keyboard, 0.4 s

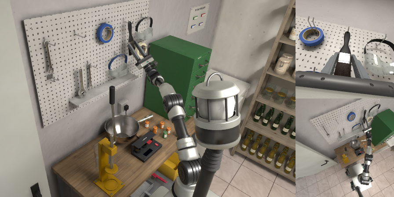R -47 609 1547, -63 -65 42, 61 -8 79, 50. Camera 1319, 5 55 83, 100 -9 0

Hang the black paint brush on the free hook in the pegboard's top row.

> a4 f1 w1 j1 x10
